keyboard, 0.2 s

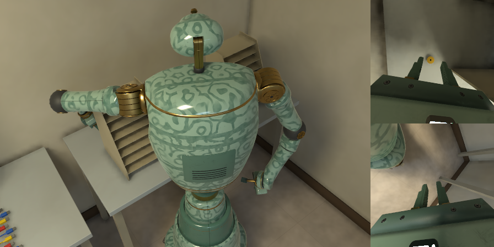R 277 1450 1052, -6 85 52, -9 -52 85, 22. L -508 1183 1251, 32 94 14, 43 -1 -90, 44. Base. Camera 2041, -4 69 73, 100 6 0

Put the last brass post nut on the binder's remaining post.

L> d1 f18 w1
